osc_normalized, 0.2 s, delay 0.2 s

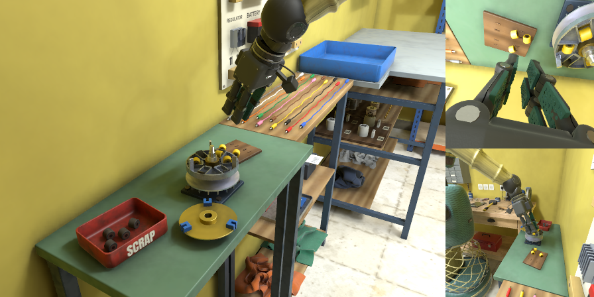R 730 -303 995, 45 -17 -88, 38 93 1, 17. Camera 473 424 1294, 33 -83 -46, -93 -37 -1

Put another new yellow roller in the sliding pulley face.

[-0.014, -0.079, -0.182, -0.007, -0.078, 0.353, 0.70]
